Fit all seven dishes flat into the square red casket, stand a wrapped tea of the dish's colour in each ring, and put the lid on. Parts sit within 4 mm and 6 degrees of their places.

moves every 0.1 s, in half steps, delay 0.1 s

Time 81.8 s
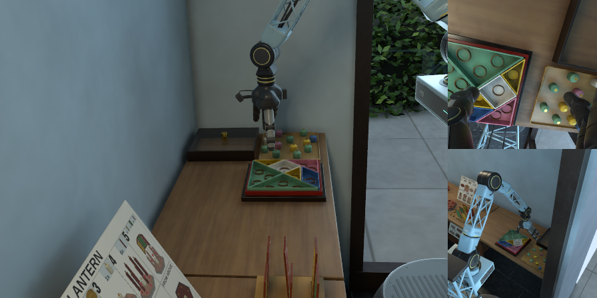C522 R527652663500600505498495600141t500416676i530621660m500581678r470624657e592492631

R514500529500492500500t500508500m500490500
R517500536500490500500t500507500m500490500
R518500543500490500500t500506500m500489500
R520502542500488500500t500506499m500489500
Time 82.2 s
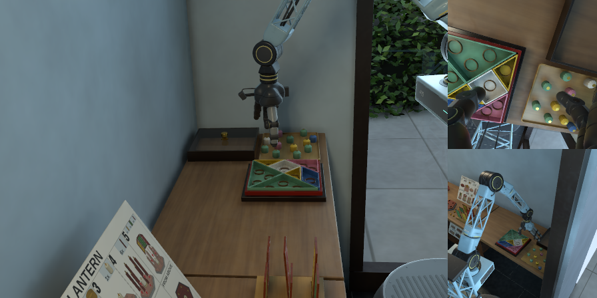C522 R530652670500600505491495599116t500427677i530621661m500566678r470624657e594491636

R519504540502488499500t500507499m500489500
R519506540502490499500t500508499m500489500
R517510541501490502500t500509500m500489500
R520514542501488502500t500509500m500489497
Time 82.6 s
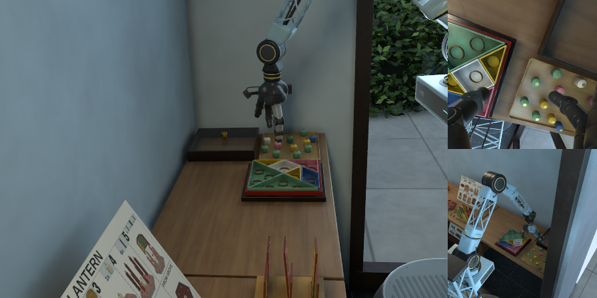C522 R533653677499600506484494599097t500434676i530621661m500554678r470624657e594491641

R520516542500488500500t500509500m500489492
R519516540502490499500t500509500m500489487
R520516542502490499500t500509500m500490485
R520516542500488500500t500509499m500490490
